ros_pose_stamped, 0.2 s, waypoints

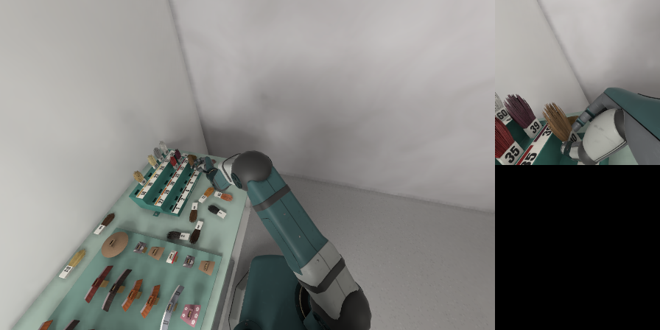R 496 592 50, 0 93 -37, 100 0 0, 10, tips 15 29 124, 15 64 126, 7 44 66. Base. Head 13 50. Camera 15 191 715, 63 15 -77, 23 -97 0
pose: {position: {x: 0.4961, y: 0.5919, z: 0.0505}, orientation: {x: -0.587, y: -0.586, z: -0.396, w: 0.395}}
gripper: {position: 0.0100}
thumb: {thumb_x: 0.0153, thumb_y: 0.0288, thumb_z: 0.1244}
index: {index_x: 0.0154, index_y: 0.0639, index_z: 0.1258}
middle: {middle_x: 0.0068, middle_y: 0.0438, middle_z: 0.0660}
base: {forward: 0.0000, left: 0.0000, turn_left: 0.000}
head: {pan: 0.233, tilt: 0.873}

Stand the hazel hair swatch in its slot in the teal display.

pose: {position: {x: 0.4961, y: 0.5917, z: 0.0504}, orientation: {x: -0.587, y: -0.586, z: -0.395, w: 0.395}}
gripper: {position: 0.0000}
thumb: {thumb_x: 0.0159, thumb_y: 0.0340, thumb_z: 0.1234}
index: {index_x: 0.0161, index_y: 0.0583, index_z: 0.1248}
middle: {middle_x: 0.0068, middle_y: 0.0447, middle_z: 0.0656}
